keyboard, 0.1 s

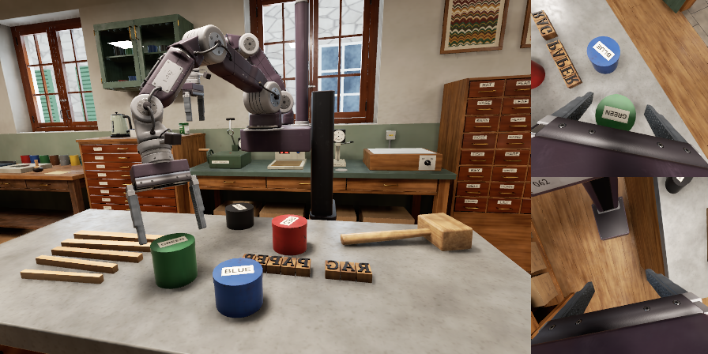R -308 -6 1225, 0 100 0, -21 0 -98, 110. L -197 223 524, 23 91 -33, -81 0 -58, 110. Camera 339, -1 21 98, 100 3 0

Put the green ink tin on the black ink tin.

L> a1 f12 w2
